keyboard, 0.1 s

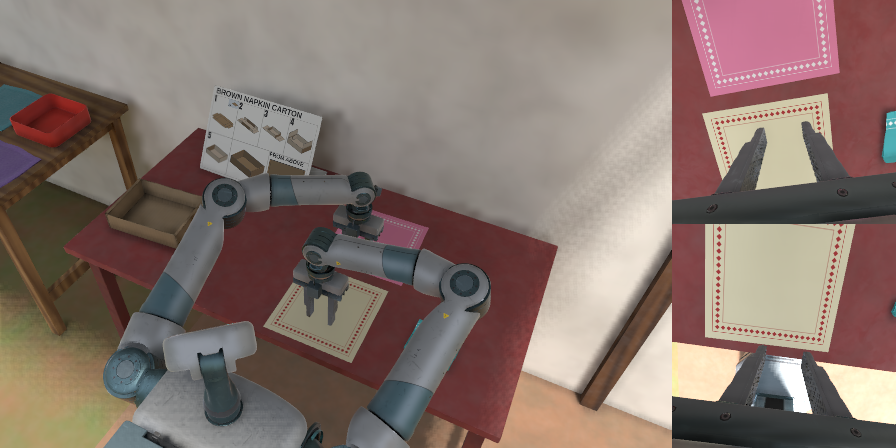R -15 1232 908, 0 100 0, 90 0 -44, 50. L 82 1233 1106, 1 100 -1, 90 -1 -44, 50. Base. Camera 2158, 1 70 71, 100 -2 0

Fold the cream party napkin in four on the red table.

B 0 8 0.1
